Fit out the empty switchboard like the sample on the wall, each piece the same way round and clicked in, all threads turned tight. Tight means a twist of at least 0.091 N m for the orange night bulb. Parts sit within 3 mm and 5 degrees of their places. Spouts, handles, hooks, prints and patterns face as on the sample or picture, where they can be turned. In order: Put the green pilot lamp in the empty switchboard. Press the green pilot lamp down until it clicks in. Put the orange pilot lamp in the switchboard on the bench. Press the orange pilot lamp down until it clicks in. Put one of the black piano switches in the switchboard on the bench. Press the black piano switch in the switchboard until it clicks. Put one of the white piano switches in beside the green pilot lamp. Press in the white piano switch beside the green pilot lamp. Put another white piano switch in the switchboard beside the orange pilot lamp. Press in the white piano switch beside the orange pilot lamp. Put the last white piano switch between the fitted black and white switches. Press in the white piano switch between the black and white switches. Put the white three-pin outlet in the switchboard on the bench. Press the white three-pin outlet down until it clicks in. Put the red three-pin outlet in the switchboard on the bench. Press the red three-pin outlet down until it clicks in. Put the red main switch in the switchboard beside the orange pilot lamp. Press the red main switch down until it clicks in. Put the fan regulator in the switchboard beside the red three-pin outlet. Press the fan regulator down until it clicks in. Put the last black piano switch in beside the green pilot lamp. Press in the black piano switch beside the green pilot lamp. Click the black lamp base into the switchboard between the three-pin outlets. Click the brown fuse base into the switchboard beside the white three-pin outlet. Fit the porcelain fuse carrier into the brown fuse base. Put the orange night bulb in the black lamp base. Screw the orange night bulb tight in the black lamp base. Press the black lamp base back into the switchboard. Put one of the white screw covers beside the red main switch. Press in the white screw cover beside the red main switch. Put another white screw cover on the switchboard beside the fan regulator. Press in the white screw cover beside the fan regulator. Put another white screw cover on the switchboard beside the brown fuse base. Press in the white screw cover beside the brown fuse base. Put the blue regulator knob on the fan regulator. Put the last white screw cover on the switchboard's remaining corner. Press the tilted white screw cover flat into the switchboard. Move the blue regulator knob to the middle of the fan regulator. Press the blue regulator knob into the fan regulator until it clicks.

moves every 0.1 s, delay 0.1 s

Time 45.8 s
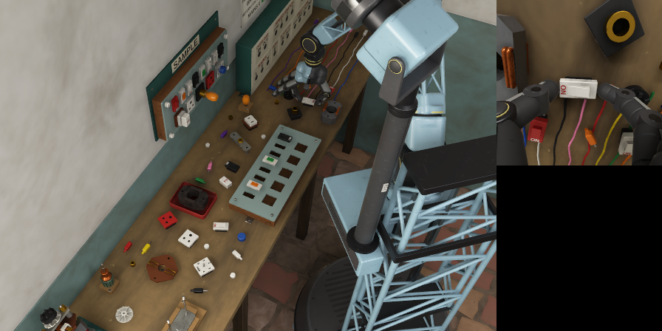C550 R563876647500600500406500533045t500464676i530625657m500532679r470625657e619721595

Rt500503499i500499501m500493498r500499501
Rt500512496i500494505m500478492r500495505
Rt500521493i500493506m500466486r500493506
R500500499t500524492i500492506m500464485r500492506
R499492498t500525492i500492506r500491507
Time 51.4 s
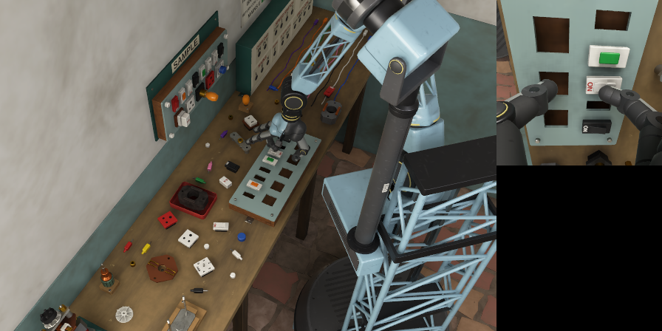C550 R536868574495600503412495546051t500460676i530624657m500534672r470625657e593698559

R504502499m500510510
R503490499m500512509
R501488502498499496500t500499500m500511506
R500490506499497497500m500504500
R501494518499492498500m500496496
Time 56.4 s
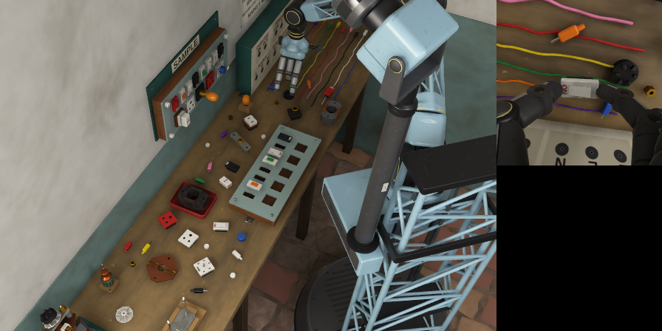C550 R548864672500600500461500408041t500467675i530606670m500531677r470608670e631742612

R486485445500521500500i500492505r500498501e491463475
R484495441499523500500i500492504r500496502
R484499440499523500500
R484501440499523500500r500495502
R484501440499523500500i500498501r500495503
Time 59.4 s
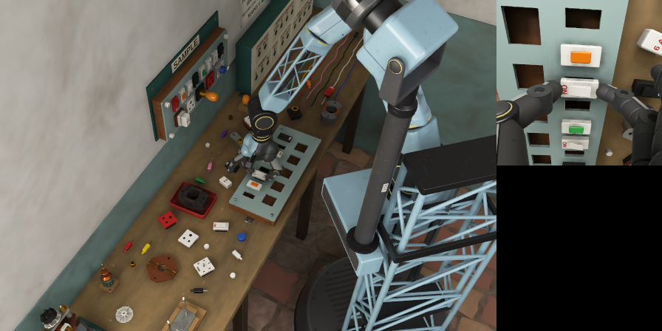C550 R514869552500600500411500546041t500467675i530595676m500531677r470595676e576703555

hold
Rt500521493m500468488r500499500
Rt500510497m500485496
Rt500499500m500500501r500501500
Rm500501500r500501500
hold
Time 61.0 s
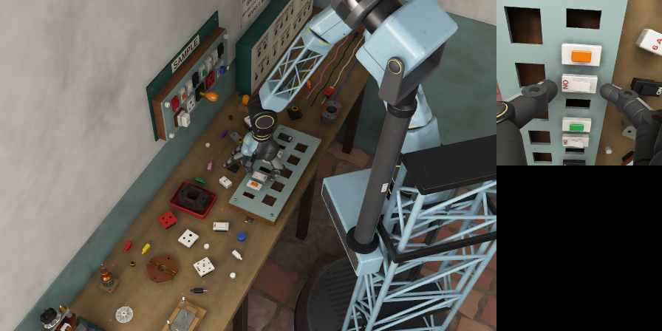C550 R515865551500600500411500546054t500460675i530618663m500537678r470616664e580700552

R524505488i500505496r500506495
R511514495r500504496
R501520500i500502499
R501521499m500502502
R503521499m500504504
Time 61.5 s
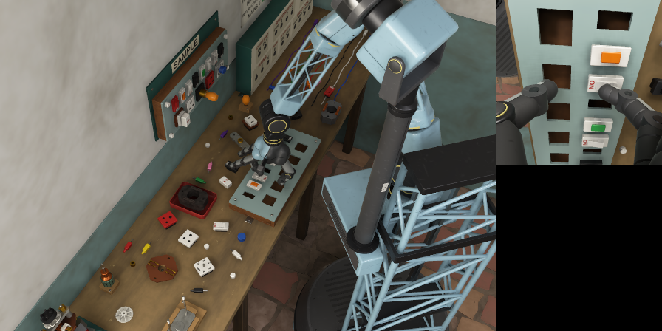C550 R522867548498600501411498546051t500460675i530625657m500534673r470624657e580698549

Ri500501499m500505507
Rm500507509
Rm500508510
R503517498t500498500m500510510
R503507498m500511510
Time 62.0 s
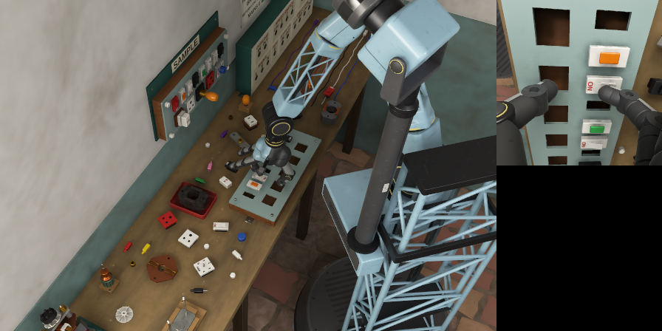C550 R522868548495600503411495546050t500460675i530623659m500534673r470624657e580698547

R503493498m500513510
R500488498m500513508
R496489498498499496500
R489493489499496498500m500496497
R479497479499493499500m500492495e489503502
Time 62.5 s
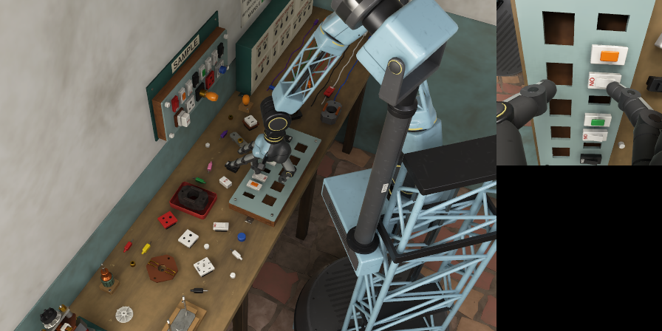C550 R522862546500600500411500545066t500459675i530623659m500547684r470624657e584697547

R466499467500490499500m500493495e478508501
R458501458500487500500
R453501451500486500500
R452501450500486500500
R454506453499486500500
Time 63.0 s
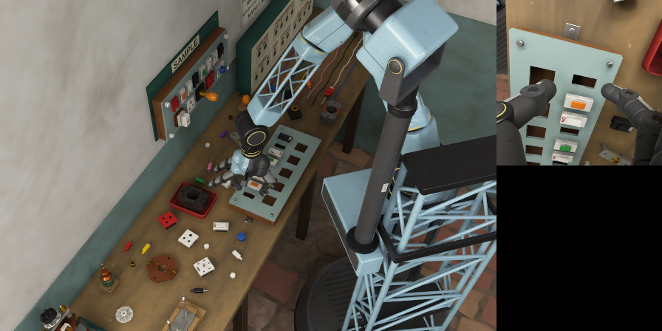C550 R500861526501600500403501525057t500459675i530623659m500539678r470624657e566703545

R458512456499486501500
R468515466500490501500
R479514478500494501500
R489509490499497501500
R497504498
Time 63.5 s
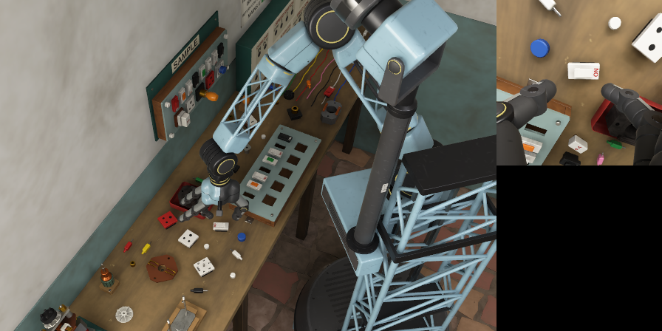C550 R482867508501600500400501506057t500459675i530623659m500539678r470624657e550713543

R500501500500500501500
hold
hold
R501508500500499501500e498503504
R500517498500498501500e491508503
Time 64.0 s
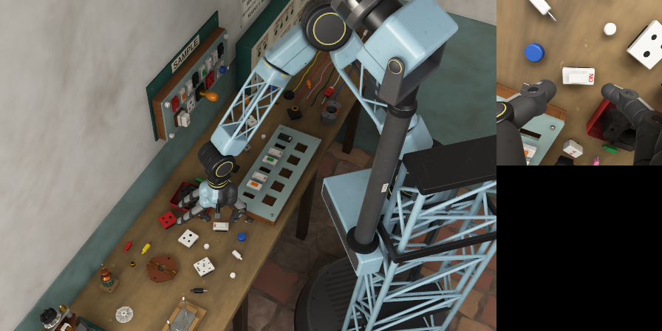C550 R482868507500600500400500505057t500459675i530623659m500539678r470624657e549714543

R500521498
R500519498
R501512499
hold
hold
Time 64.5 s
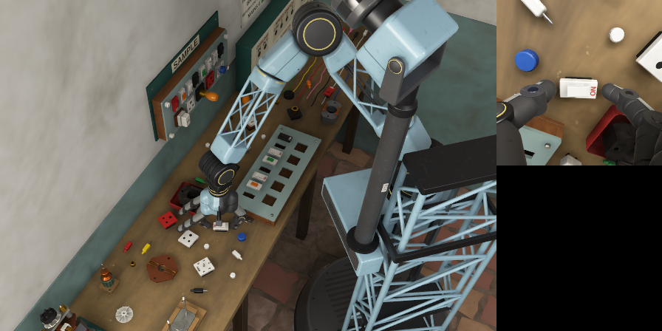C550 R482876507500600500400500504057t500459675i530623659m500539678r470624657e545717543

R500501500m500499500
Rt500504501m500495500
Rt500507501m500492500
Rt500510501m500490500
Rt500505500m500494500
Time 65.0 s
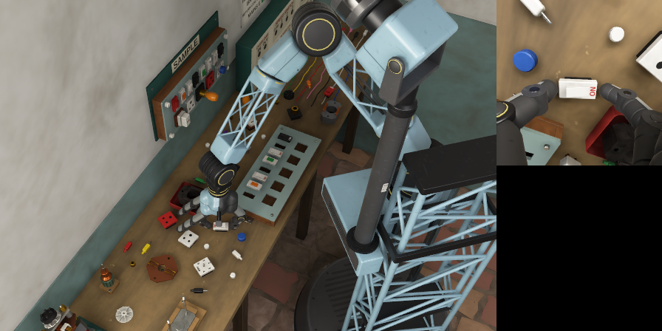C550 R482876507500600500400500504047t500463676i530623659m500533678r470624657e544717543

Rt500502499m500497499
Rt500511496i500499501m500482494r500497503
Rt500520493i500496504m500469488r500494505
Rt500525492i500492507m500463485r500493506
R501494501i500491507r500492506
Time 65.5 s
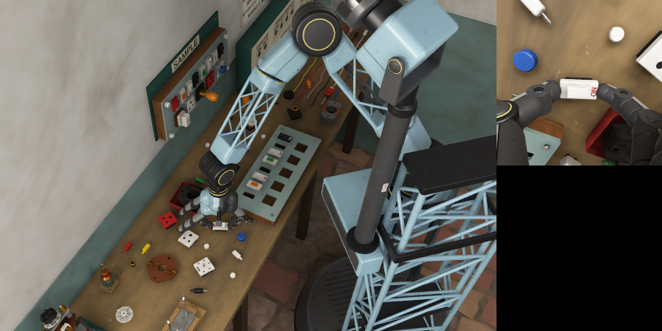C550 R482876507500600500400500503042t500466675i530619662m500531678r470619661e544717543

R502485502500502500500i500492506r500492506
R505474507500508500500i500492505r500492506
R508467513500516500500i500493505r500492505
R512471519500525500500i500493505r500492505
R516482525500532500500i500494504r500492505
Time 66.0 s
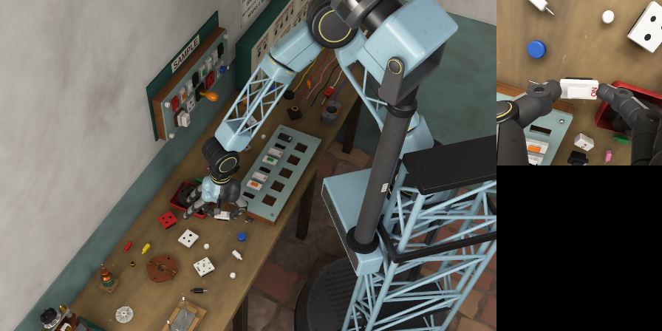C550 R485862512499600501404499527041t500466675i530608670m500531678r470607669e557708541

R517493528499536499500i500499500r500492505
R518499529499536499500i500503498r500492504
R518501530500536500500i500500499r500494503
R518501529501537500500i500497502r500495502
R517501529500537499500e513492497
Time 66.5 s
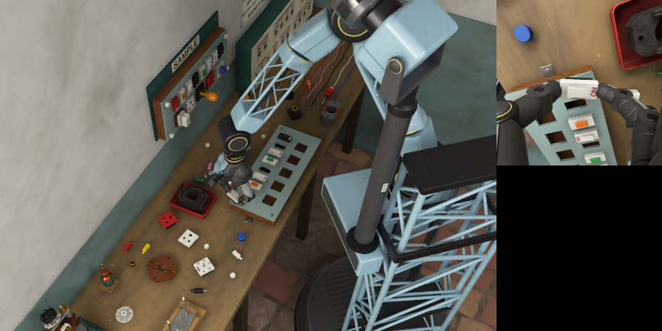C550 R495860528500600500443500583041t500466675i530604672m500531678r470597675e566701537

R517501529500536500500i500496502r500497501e513493499
R518501530500536500500i500499500
R519501529500536499500
R517501529501536500500i500498501
R517501529501537500500
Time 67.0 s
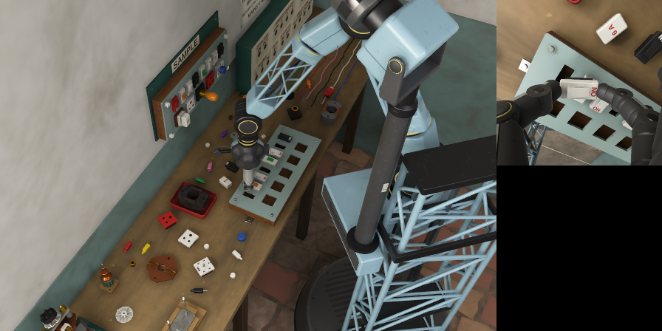C550 R505860544500600500510500599041t500466675i530602673m500531678r470594676e572698536

R518501529500537499500i500496502
R518501530500536499500
R517501529501536500500
R517501528501536500500i500498501
R518501529500536500500
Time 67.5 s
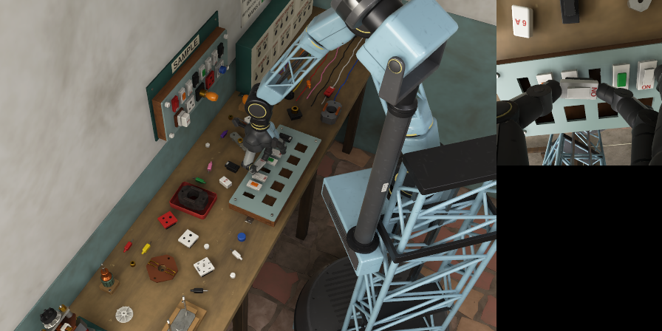C550 R515860559500600500572500569041t500466675i530598675m500531678r470594676e575696535

R518501530500536500500
R518501529501536499500
R518501529501536499500
R517501529500537500500e504500503
R518501529500537500500e504500504
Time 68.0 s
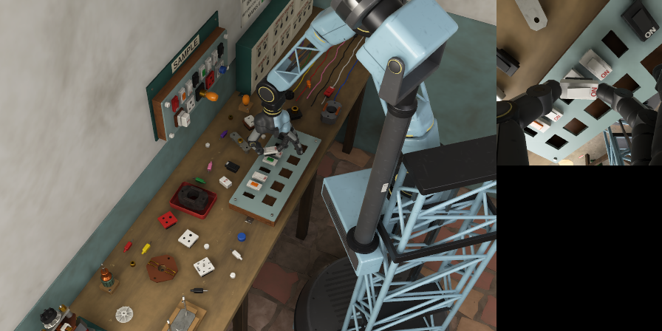C550 R525860575500600499600500505041t500466675i530597676m500531678r470594676e577696537

R517505528501534499500e499502505
R515510525501531499500e494504506
R512512520500525500500
R508512513500516500500
R504508507501508500500
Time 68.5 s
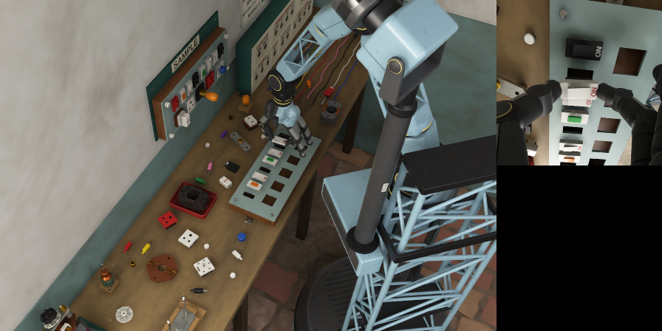C550 R533865587500600499589500455041t500466675i530597676m500531678r470594676e574698541

R501504502
hold
hold
R500503499
R500506498e494502497
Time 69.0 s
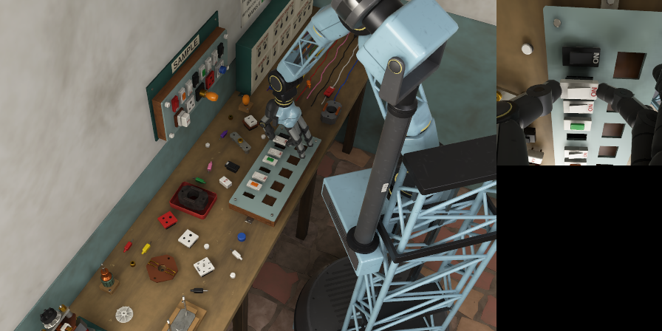C550 R533866587500600500588500453041t500466675i530597676m500531678r470594676e573699541

R499509498e491503497
R499510499e491504499
R500507500
hold
hold
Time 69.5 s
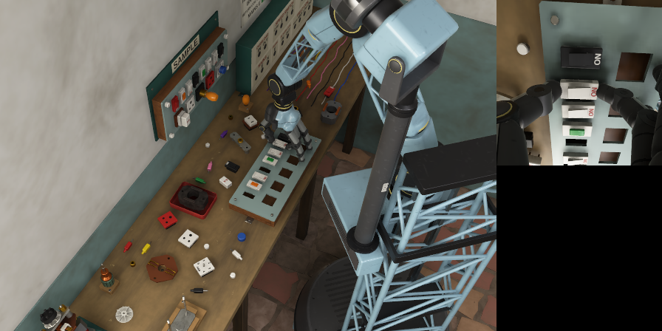C550 R533869587500600500588500453041t500466675i530597676m500531678r470594676e569700541

hold
Rt500512497m500480494
Rt500499500m500499500
Rm500501500
hold
Rt500499500
Rm500500499
R501501500t500496500m500504500
Rt500495500
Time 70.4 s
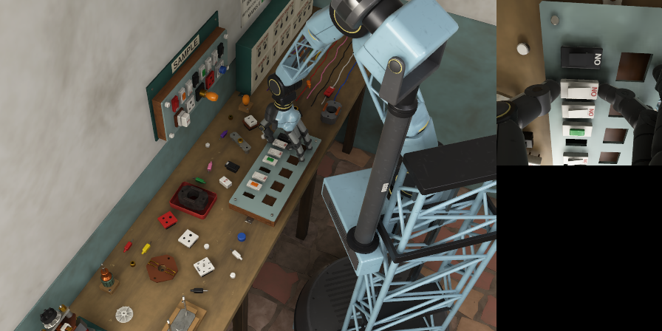C550 R533869587500600500588500453048t500463676i530597676m500534678r470594676e569700541

Rt500496500i500502499r500502499
Rt500499500i500514492r500515492
R499496500i500517490r500520489
R498488501i500516490r500517490
R490486505i500513490r500513491
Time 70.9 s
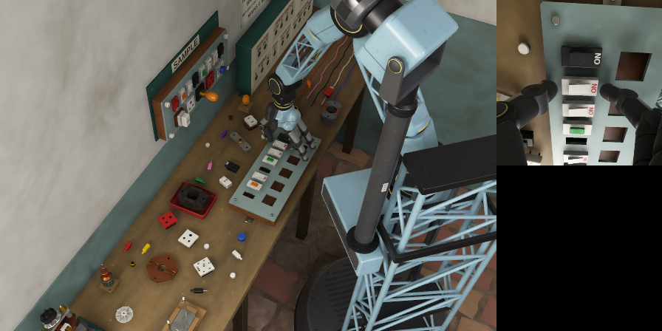C550 R532866587500600500588500453054t500460676i530613667m500537678r470612667e571699540

R475492513i500511491r500511492
R473504513r500509493
R486514507i500505496
R497518501
R500521500500500501500r500503497
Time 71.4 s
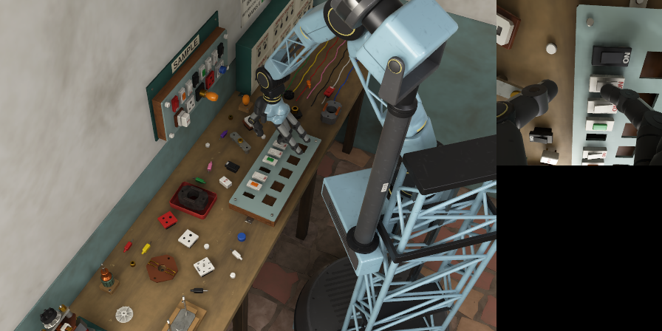C550 R524866591501600500588499453054t500460676i530625657m500537676r470622660e565703542

R499523500m500501503
hold
Rm500501507
R499519501m500501508
Rm500501509
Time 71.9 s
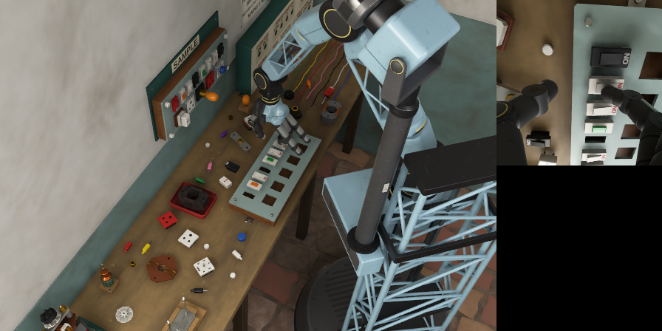C550 R524867591504600498588495453054t500460676i530625657m500538673r470622659e563704542

R499511500m500501509
R499497500m500501509
R500490499m500502507
R500489498502499504500m500502504
R496490492501494503500m500499498
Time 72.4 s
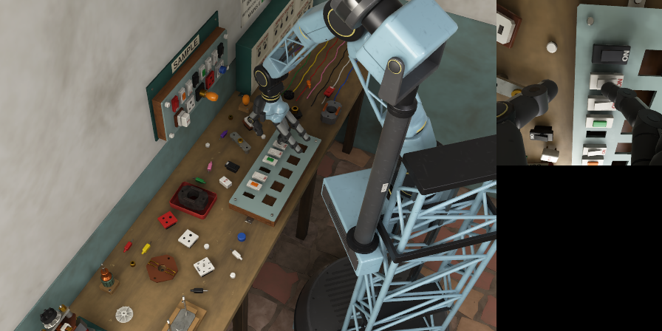C550 R524863591501600499588498453056t500460676i530625657m500540683r470622659e567701540

R489495484501485501500m500498495
R483499474501477500500
R477500465500470500500
R474501461500465501500
R473501459500463501500
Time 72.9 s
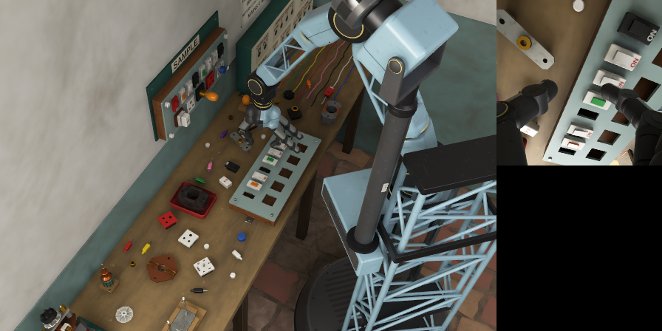C550 R513861576500600500600500499054t500460676i530625657m500538678r470622659e567699535

R473501458499463500500
R473501458499464500500e497501496
R472501459500464500500e496502497
R473501459500464501500e494503496
R473501458499464500500
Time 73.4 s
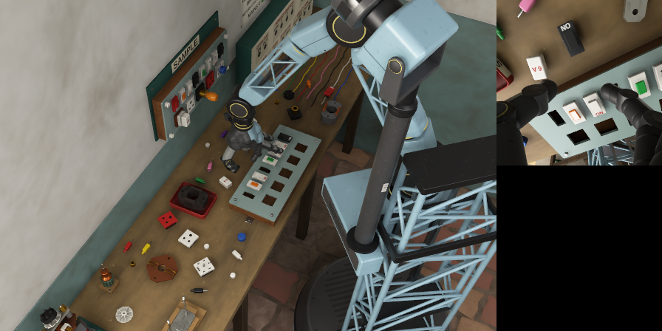C550 R498861554500600501577499564054t500460676i530625657m500538678r470622659e564701531

R473501459499464500500
R473501459499464501500
R473501459499464501500
R473501459500464500500
R473502459500464500500
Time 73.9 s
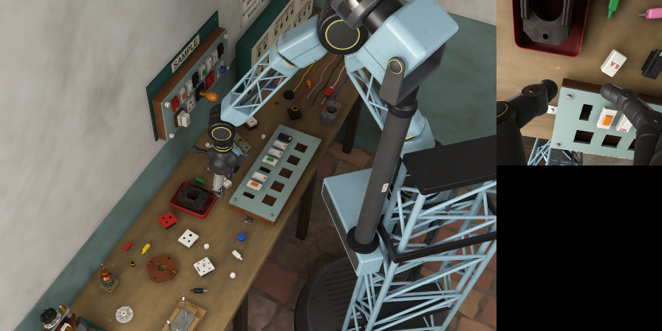C550 R482861532501600501518499598054t500460676i530625657m500538678r470622659e556704529

R473501458499464500500
R473501459499464501500
R473501459499464501500e483513502
R473502459500464501500e481515503
R474506461500465500500e478518501
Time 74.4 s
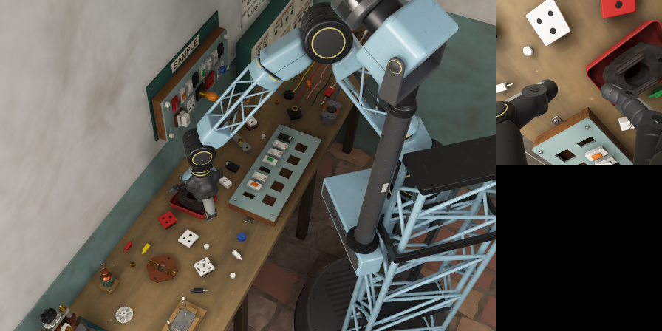C550 R466862509500600501450499586054t500460676i530625657m500538678r470622659e546712529

R475513463499468500500
R480517470499474501500
R487516481500483501500
R494510490500491501500
R498505496
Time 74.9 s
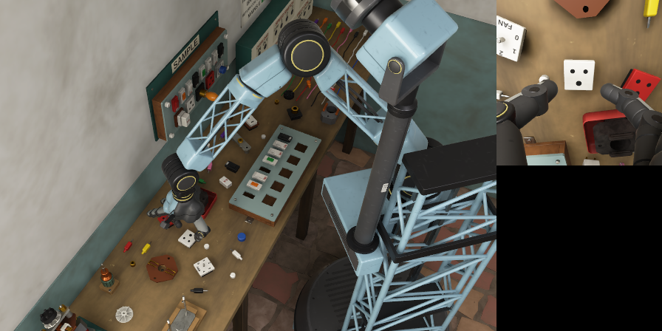C550 R457868495500600501419500558054t500460676i530625657m500538678r470622659e535721528

hold
hold
hold
R501509501
R501517502
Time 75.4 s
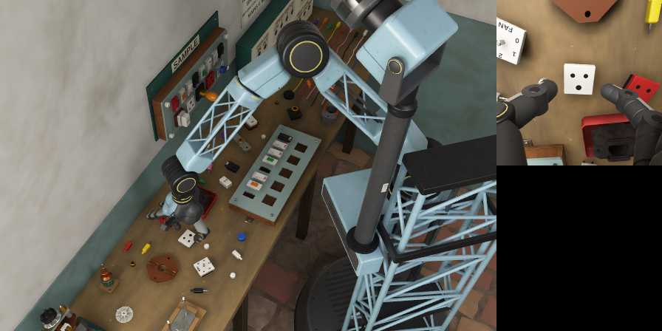C550 R457870495499600501419499558054t500460676i530625657m500538678r470622659e535722528

R500520501499500499500
R500516501
R500509501
hold
hold
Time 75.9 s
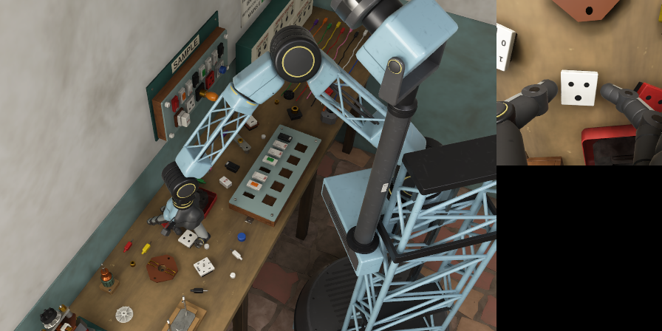C550 R457876496500600500419501558054t500460676i530625657m500538678r470622659e531726529

hold
Rt500503500m500497500r500503498
Rt500507500m500493500
Rt500510500m500490500
Rt500503500m500498500
Rt500505499i500499501m500491498r500498502
